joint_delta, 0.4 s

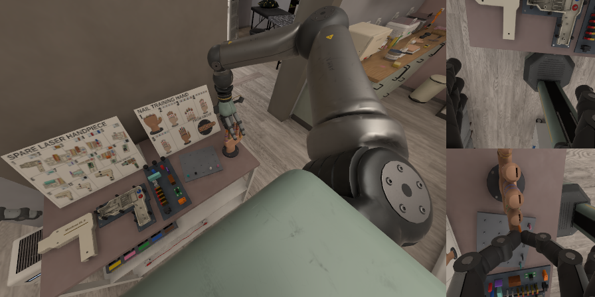R joints 113 45 -130 89 -74 22 -51, 529 -355 228, -16 0 -99, -99 -2 16, 0, tips 0 -7 143, 23 93 135, 0 6 144, -23 91 138. L joints -17 134 23 123 -64 34 -123, 427 339 390, 0 0 -100, 0 -100 0, 126, tips 0 76 145, 23 -74 147, 0 -74 147, -23 -74 147. Torso joints 818. Base. Head -35 53. Camera 116 -42 746, 49 -34 -80, -57 -82 0

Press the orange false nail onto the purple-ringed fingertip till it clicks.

R499501500502502498501509t500493500i500501499m500506500r500504497 L501499500501500500500500 B500500500
